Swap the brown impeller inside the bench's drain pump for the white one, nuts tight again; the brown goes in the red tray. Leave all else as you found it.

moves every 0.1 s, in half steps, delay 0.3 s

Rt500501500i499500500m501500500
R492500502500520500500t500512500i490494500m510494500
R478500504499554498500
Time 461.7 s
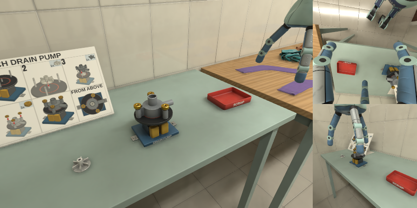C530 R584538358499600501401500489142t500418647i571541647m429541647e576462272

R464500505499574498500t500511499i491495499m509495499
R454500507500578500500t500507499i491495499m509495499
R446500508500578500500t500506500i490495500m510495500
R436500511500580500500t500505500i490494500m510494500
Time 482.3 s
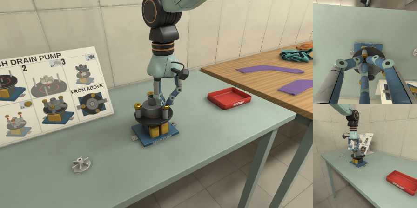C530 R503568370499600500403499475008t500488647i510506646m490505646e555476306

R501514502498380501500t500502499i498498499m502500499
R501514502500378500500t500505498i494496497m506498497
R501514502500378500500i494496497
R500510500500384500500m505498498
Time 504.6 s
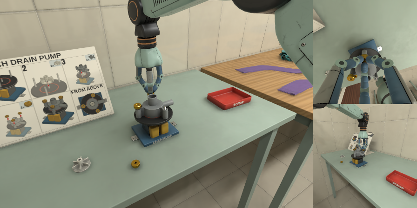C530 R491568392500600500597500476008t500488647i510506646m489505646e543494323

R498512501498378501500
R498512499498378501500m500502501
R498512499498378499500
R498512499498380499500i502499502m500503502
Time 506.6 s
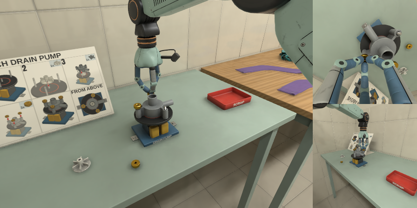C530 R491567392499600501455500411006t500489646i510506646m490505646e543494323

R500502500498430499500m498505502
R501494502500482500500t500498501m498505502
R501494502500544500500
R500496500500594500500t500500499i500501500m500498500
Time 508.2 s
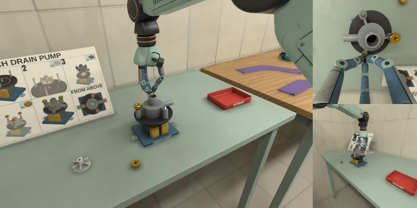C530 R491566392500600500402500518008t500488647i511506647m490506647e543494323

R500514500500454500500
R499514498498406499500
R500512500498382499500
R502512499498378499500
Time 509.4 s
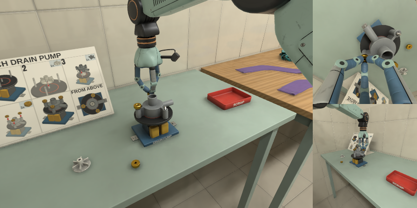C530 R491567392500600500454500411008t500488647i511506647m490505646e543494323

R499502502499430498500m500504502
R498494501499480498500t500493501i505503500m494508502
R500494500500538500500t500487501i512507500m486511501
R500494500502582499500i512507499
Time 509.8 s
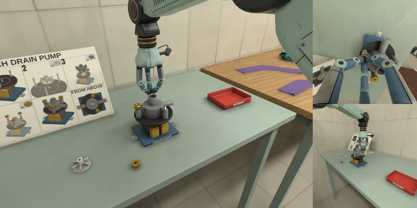C530 R491567392499600500529500404008t500488646i511506647m490504646e543494323

R500498500502600499500t500493500i508505500m492503499
R500500500500604500500i503502500m498499499
R500500500500606500500
R500500500502604499500
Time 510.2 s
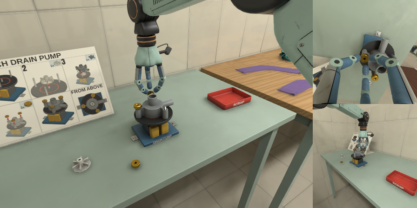C530 R491566392500600500499500400033t500476647i520512646m479515647e542494323

R500500500502604499500
R500500500500604500500
R500500500500604500500
R500500500500606500500
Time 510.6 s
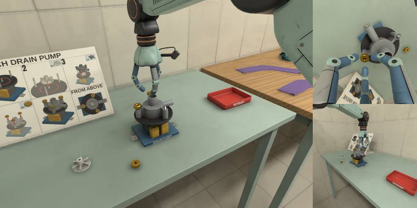C530 R491566392500600500427500431035t500475647i522513646m478513647e543494323

R500498500502606499500
R500500500502604499500
R500500500500604500500
R500500500500596500500
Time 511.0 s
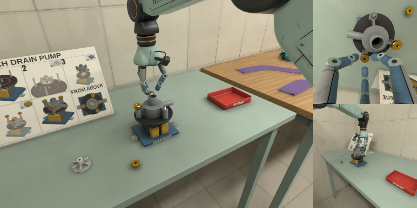C530 R491566392500600500400500504035t500475647i522513646m478513647e543494323

R500500500500562500500
R500500500500520500500
hold
hold
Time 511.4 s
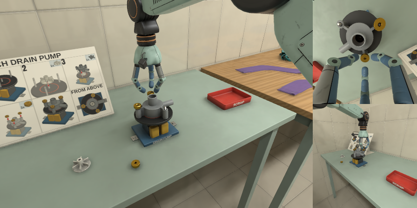C530 R491566392500600500428500569035t500475647i522513646m478513647e542494323

R500510500
R500518500
R500522500
R500520500t500506500i495497500m505497500
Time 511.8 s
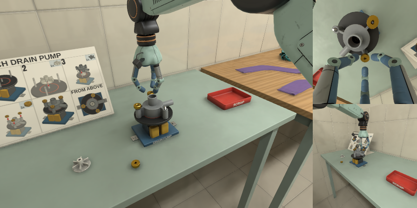C530 R491566392500600500431500572035t500475647i522513646m478513647e542494323

R500512500i491495500m509494500
Rt500506500i494496500
Rt500506500i496497500m505497500
Rt500503499i498499499m503499499
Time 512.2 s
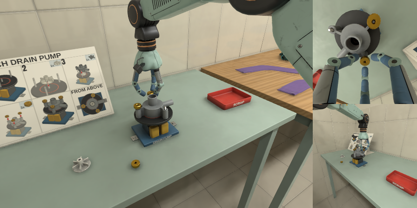C530 R491571392500600500431500572030t500478647i520512647m480512647e542495323

Rt500505497i493496496m507496496
Rt500508495i488493493m511493493
Rt500507496i490494495m510494494
R500500500500492500500t500507497i491495496m509495495
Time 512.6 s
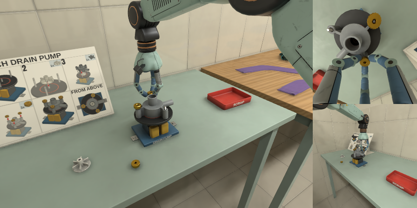C530 R491571392500600500430500572021t500482648i516509647m484510648e542495323

R500498500500452500500
R500496500500410500500
R500496500498388501500i490495495m510495495
R500494500498394501500t500508496i489494494m511494494
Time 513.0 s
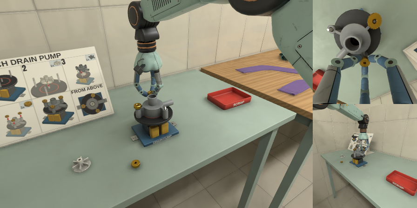C530 R491571392500600500426500567019t500482646i515509646m485509646e542495323

R500482500500432500500t500510496i488494494m512493494
R504468501500480500500i487493493m513493493
R531470514500522500500t500508497i489495495m511494495
R562484532500554500500t500506497i491496496m509495496
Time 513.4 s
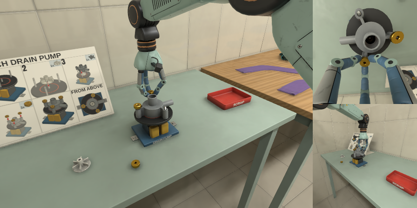C530 R491569392500600500400500498019t500482646i515509646m485509646e542494323

R587502545500578500500
R598520548500592500500t500508497i490495495m510494495
R595548547502600499500t500509496i489494494m512493493
R583574540501600498500t500510496i487493494m513493493
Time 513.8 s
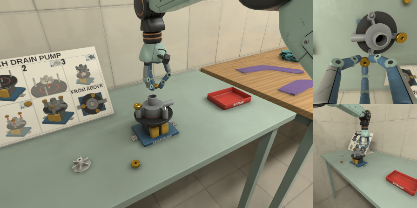C530 R500565397500600500402500521019t500482646i515509646m484509646e548493325

R559594528499600498500
R539606520502600499500
R522604510502602499500i487493493
R507586504502594499500
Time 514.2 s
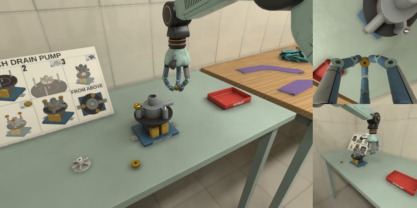C530 R518574406500600500435500576019t500482646i515509646m485509646e554494329

R502566499502570499500
R502544499502540499500
R501522498500520500500
R500506500t500508496i490494494m511494494
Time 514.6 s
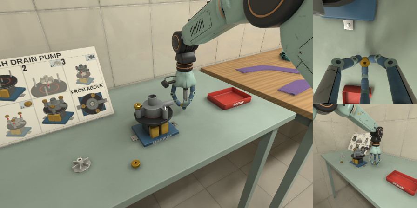C530 R523598409500600499511501599019t500483646i515509646m485509646e554502335

Rt500509496i488493494m512493494
Rm512492493
Rt500507497i491495495m509494495
Rt500502499i497498499m503498499
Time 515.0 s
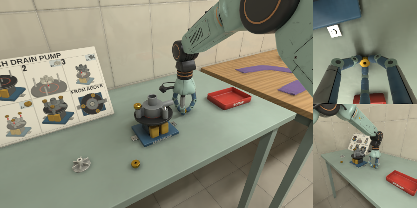C530 R524602409500600500525500597019t500483646i515509646m485509646e554503336

Rt500499500i501501500m499501500
Rt500497500i503502500m497502500
Rt500495500i504503500m496503500
hold
Rt500495501i504502501m496502501
Rm496502501
R499500498500502500500t500502502i499499502m501499502
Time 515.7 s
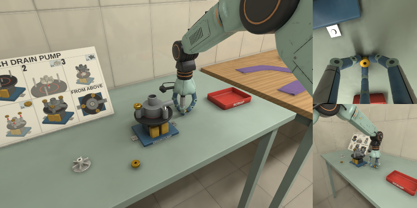C530 R524602409500600500525500597023t500480645i517510645m483510645e554503336

R498480499500524500500t500508502i493496502m507496502
R498452499500548500500t500509501m508495501
R494420495500560500500t500502499i496498498m504498498
R489400491500562500500t500508497i490494495m510494495
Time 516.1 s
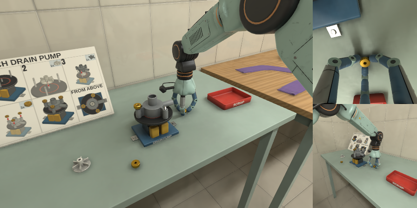C530 R524601408500600500528500596026t500480646i518510646m482511646e554502335

R478390482499562498500t500510496i488493494m512493494
R464390471499562498500t500500501i501500500m500500501
R447404455500560500500t500501500i499499500m501499500
R431418443500562500500t500497502i504502503m497502503
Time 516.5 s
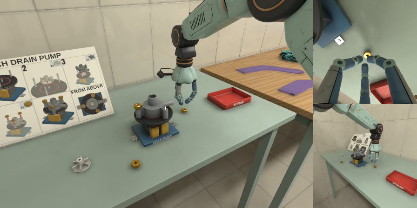C530 R522583407500600500567500574006t500488645i509505644m491505644e555495329

R420436434500562500500
R414456428500562500500
R410476422500562500500
R406486424500562500500
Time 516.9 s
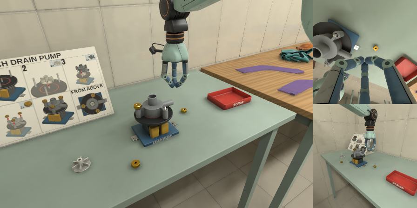C530 R509563396500600500593500536004t500490646i509505645m491505646e551487320

R417496433500562500500
R430504441498562501500
R455514461498562501500
R478522482500558500500
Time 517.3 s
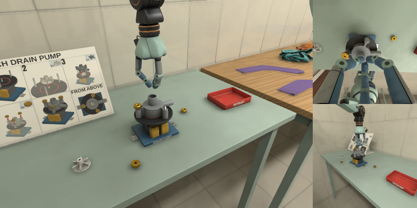C530 R489558380500600501600500491007t500488647i510506647m490506647e545484313

R492518494501536502500
hold
R502500499500502500500
R500500500
